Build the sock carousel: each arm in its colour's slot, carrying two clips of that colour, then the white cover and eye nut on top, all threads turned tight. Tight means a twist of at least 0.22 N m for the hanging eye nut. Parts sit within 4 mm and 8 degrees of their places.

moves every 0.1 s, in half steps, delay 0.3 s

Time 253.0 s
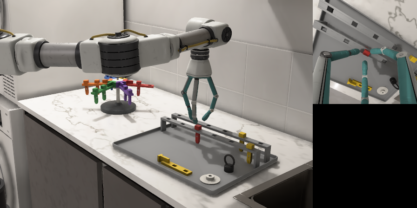C517 R541621592500600500569500427032t500478699i520512699m481511699e482552525

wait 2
R497500501
R497506501
R497516501
R497524501t500503500i499499500m502499500
R497520501t500508500i494496500m507496500
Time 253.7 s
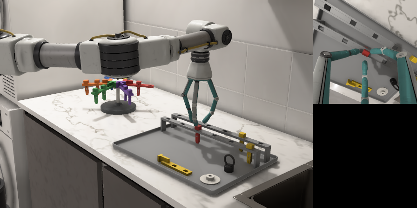C517 R541622592500600500569500427032t500478699i520512699m481511699e482553525

R497512501t500510500i491494500m509495500
Rt500505500i492495500m504498500
R496500500t500503500i496498500m503498500
Rt500503498i496499498m505497498
Rt500508497i492496496m511495496
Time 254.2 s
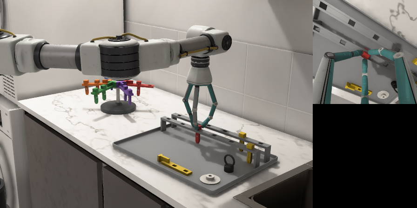C517 R541626592500600500569500427016t500486700i514507700m487507700e483554525

Rt500510496i487493494m515492494
Ri487493495m514493495
Rt500505499i491496498m509495497
hold
Ri491496497m509496497
hold
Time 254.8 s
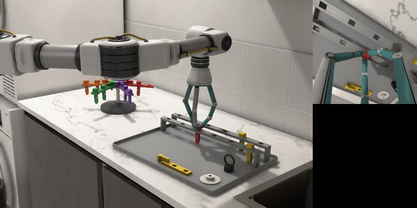C517 R541626592500600500569500427013t500489698i513506698m489506699e483554525

R497486501
R496466500
R496434500e501474503
R494402504
R490386515500498500500
R482388533500494500500
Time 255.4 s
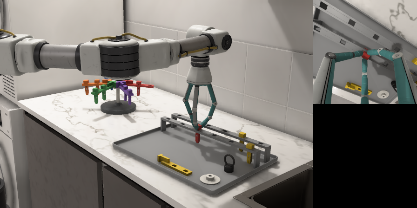C517 R541624592500600500569500427014t500488699i513506699m488506699e482553525

R470408561500488500500
R457434588499480502500
R449458611499474502500
R443476623499472502500
R441484627501470503500
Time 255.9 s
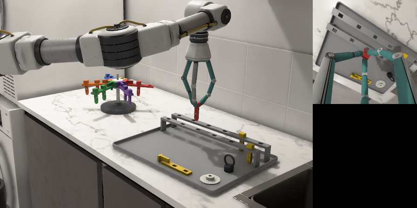C517 R539604598500600500571500430014t500488699i513506699m488506699e484545530

R440488629501470503500
R442488630501470503500e509490591
R442488630501470503500e505484596
R440486629502470501500e502488597
R440486629504470502500i491497497m510497497e499494599
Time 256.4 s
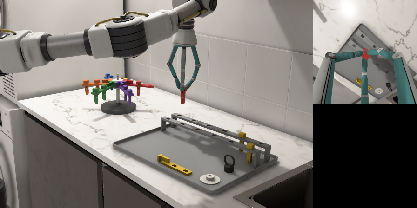C517 R527599623498600500584501446014t500488699i513506699m488506699e486543548

R440488629504470502500e494494604
R440488629503470504500
R440488629502470501500
R439486631502470501500
R441488627502472501500
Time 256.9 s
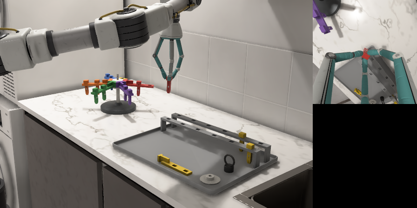C517 R516597649497600500594503465014t500489699i513507699m488507699e486540569

R444490620504474502500
R452496599502480501500
R464506574502486501500
R476516546
R485524526
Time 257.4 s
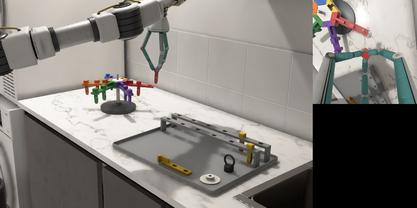C517 R504595675495600500599505484014t500489699i513507699m488507699e479539593

R492524512
hold
R495506502i490497496m510496496
R496500500
hold
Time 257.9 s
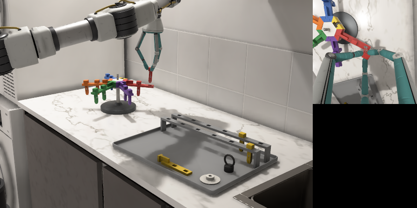C517 R500599683494600500599506489014t500489699i513507699m488507699e477541599

hold
R496500500496500498500
R495502502494498499500
R494508504494498499500
R494516504
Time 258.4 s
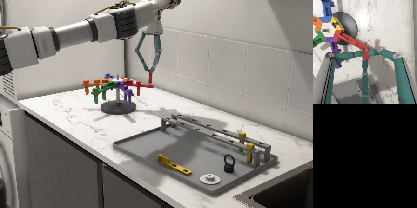C517 R500600683495600500599505489014t500489699i513507698m488507699e477541599

R493532501498500499500
R494544499
R496554500
R496554500
R496542500
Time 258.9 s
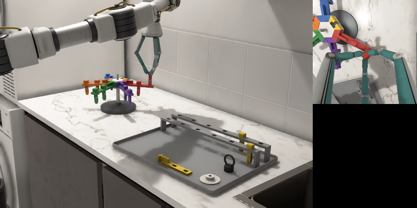C517 R499604683495600497599505489014t500489699i513507698m488507699e477543600

R496528500t500503499i492498498m508497497
Rt500501499i497499499m503499499
Rt500499500i501500500m499500500
Rt500499500i501501500m499501500
Rt500498500i501501500m499501500
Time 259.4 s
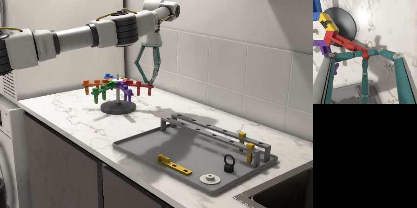C517 R499613683495600497599505489014t500489699i513508699m488507699e478547600

Rt500497500i502501500m498501500
Rt500496500i503502500m497502500
Rt500495500
Rm498501500
Rt500497500
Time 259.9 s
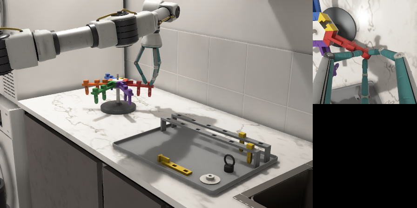C517 R499613683495600497599505489022t500485699i516509699m485509699e478547600

Rt500498501m499500500
Ri500500501
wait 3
R497480496t500501500i498499500m501500500
R497464492i499499500
R498454481500502500500
R500458467500504500500
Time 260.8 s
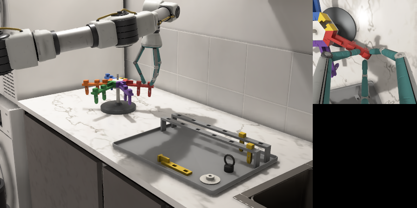C517 R499613683495600497599505489028t500479700i518510700m483510699e478547600

R505474440498514499500
R506490414499524497500
R510506387499538497500
R511512372499548497500
R512518364498554499500
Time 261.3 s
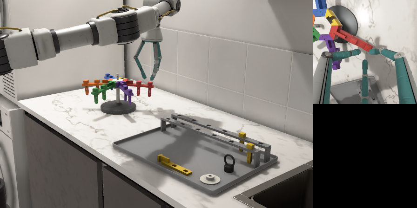C517 R500606677495600497599504485026t500480700i517509700m484510699e481544591

R512520361496556498500
R512520361496556498500e512508364
R510520360496556498500
R510518360498556499500
R510520360498556499500
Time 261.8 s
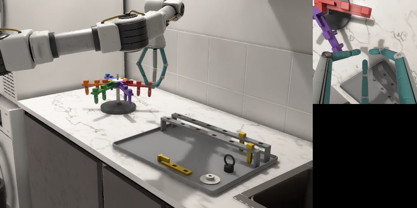C517 R504610651497600498588502453026t500480700i517509700m484510699e487546562

R512520361498556499500
R512520361498556499500
R512518361499556497500
R512518361499556497500
R512518361499556497500
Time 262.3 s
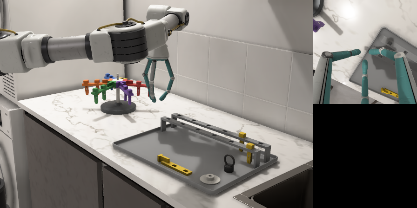C517 R507614622497600499563501422026t500480700i517509700m484510699e485549535

R512520361498556499500
R513520362498556499500
R512520361498556499500
R512520361498556499500
R512520361498556499500
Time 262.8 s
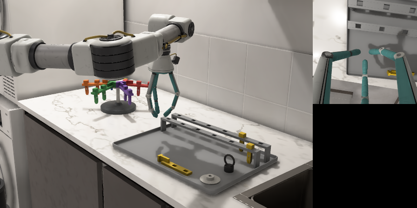C517 R510619594499600500528500404026t500480700i517509700m484510699e476553510

R512520364499554497500
R511522372499552497500
R507532394499540497500
R505542420498528499500
R503546453498516499500
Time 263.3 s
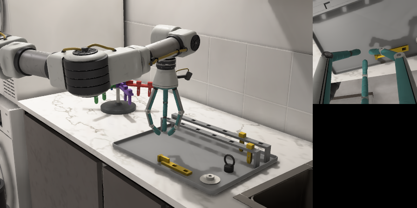C517 R514623566499600500488500401026t500480700i517509700m484510699e462557491

R501540474
R498526490500504500500
hold
hold
hold
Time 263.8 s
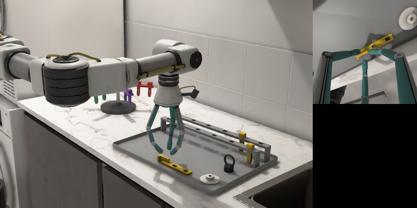C517 R516632552500600500472500404026t500480700i517509700m484510699e456559485

hold
R498506499
R500514500500498500500
R500520500
R499520502t500503500i497498500m502499500
R497514501t500505500i495497500m504498500
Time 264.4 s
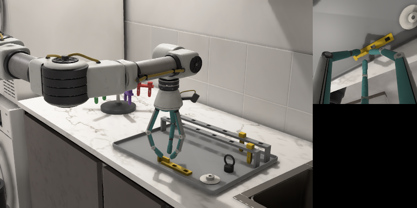C517 R516634552500600500471500404026t500480700i517509700m484510699e456559485

Rt500505500i495497500m504498500
Rt500505500i495497500m504498500
R497498501t500505500i495497500m504497500
Rt500505500i495497500
Rt500505500i495497500m504497500
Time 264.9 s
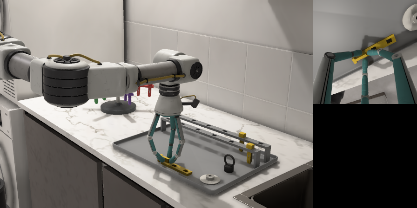C517 R516637552500600500472500404014t500486700i511506700m488508699e457559486

Rt500505500i495497500m504498500
Rt500502499i496498498m503499499
Rt500506497i491495495m508495496
Rt500507497i490494495m509494496
hold
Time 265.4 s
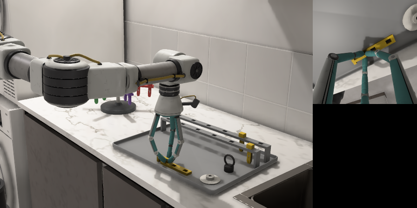C517 R516637552500600500472500404005t500491700i506504701m491506700e457559486

Rt500507497
R496486503m509494496
R495466506
R491444522500494500500t500507498
R485428544500488500500
R478428574500476500500m509493496
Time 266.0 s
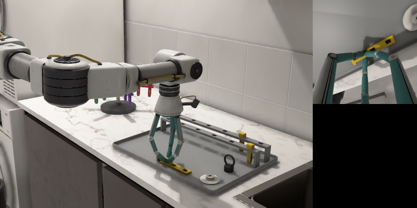C517 R516637552500600500472500404003t500492699i505503699m492505699e457559486

R470438603500466500500
R465454623500458500500
R462462633500454500500
R462466635500452500500
R461468637500452500500
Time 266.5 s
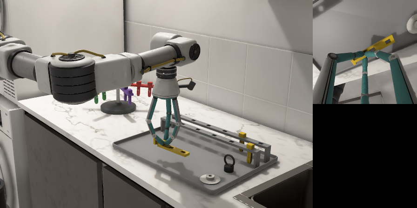C517 R513624564500600500486500401003t500492699i505503699m492505699e464557493

R461468637500452500500
R461468637503452499500
R461468637503452499500
R462468635503452499500
R462468635500452500500
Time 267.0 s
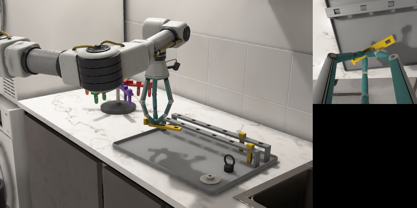C517 R505618592500600499519500402003t500492699i505503699m492505699e477555511

R462468635500452500500
R459468636501452498500
R459468636503452499500
R459468636503452499500
R462468635503452499500
